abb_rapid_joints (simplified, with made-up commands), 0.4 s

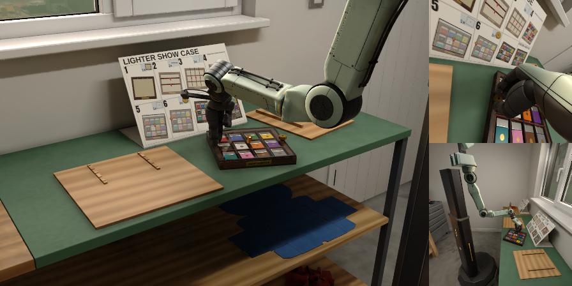R joints 39 8 87 -29 -72 54, 441 -398 53, 0 1 -100, 0 -100 -1, 16, tips 19 39 148, 31 74 150, 8 73 149, -13 52 67. Torso joints 773. Base. Camera 339 965 629, 7 -91 -40, -100 -8 1
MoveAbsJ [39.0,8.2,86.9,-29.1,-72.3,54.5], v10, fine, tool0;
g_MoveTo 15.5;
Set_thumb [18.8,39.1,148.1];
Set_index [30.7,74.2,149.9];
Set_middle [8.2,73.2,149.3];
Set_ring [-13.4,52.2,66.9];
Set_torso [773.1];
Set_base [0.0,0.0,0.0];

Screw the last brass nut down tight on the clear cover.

MoveAbsJ [34.7,19.0,71.9,-36.9,-91.5,90.2], v150, fine, tool0;
g_MoveTo 1.2;
Set_thumb [22.0,51.7,144.8];
Set_index [29.6,68.6,148.0];
Set_middle [8.2,69.6,148.0];
Set_ring [-13.4,51.5,67.3];
Set_base [0.1,0.1,0.0];
